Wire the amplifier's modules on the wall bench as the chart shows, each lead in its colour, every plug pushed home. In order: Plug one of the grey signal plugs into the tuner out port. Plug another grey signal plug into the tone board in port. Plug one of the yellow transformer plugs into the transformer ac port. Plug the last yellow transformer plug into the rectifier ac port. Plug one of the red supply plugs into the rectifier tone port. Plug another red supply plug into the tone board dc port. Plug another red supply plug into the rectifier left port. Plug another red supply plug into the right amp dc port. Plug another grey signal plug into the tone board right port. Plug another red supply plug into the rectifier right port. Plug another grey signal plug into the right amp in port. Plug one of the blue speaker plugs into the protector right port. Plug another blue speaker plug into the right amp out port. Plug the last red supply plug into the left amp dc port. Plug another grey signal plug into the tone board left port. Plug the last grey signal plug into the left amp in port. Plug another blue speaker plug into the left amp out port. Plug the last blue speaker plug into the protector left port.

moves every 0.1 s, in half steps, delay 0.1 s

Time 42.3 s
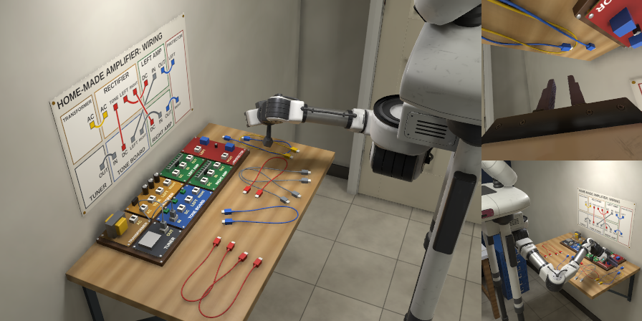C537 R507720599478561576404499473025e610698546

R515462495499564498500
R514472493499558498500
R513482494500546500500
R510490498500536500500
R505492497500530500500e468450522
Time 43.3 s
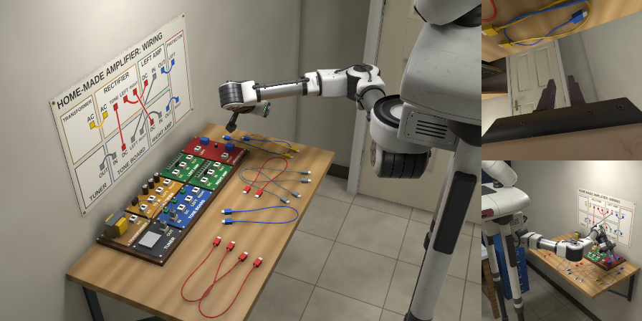C537 R513711597544561566417499556025e579668558

R518506492498562501500e426422488
R518506492499564503500e429442485
R515512491499564503500e437466483
R516516492499562503500e444480484
R516520492498562501500e450494483
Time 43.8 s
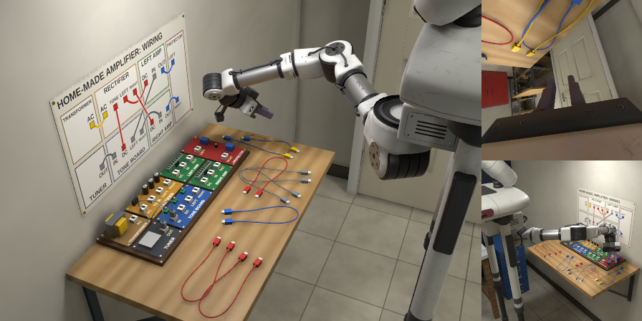C537 R518713595571562532460498592025e561651555

R516522492498562501500e453504484
R516524492499562503500e456510487
R516526492499562503500e463514486
R519530493499562503500e462522489
R518532492501562502500e467528491
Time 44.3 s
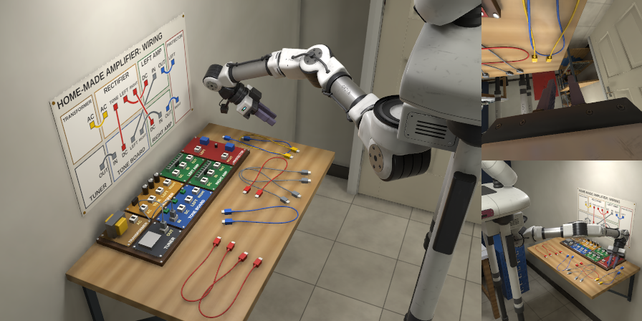C537 R522719593576564489515499599025e548652552

R518536492501558502500e475534494
R518540492501550502500e488538499
R514536493500536500500e499532503
R510528493500522500500e504526503
R505516496500510500500e503512501
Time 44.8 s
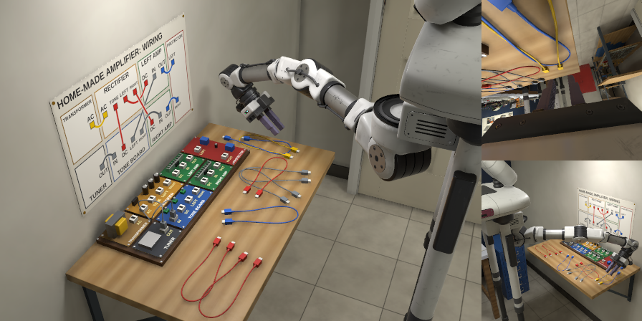C537 R526728591564564458556499583025e543660550

hold
hold
hold
R511502495
R523508487497500499500
R539516475496502497500e552484522
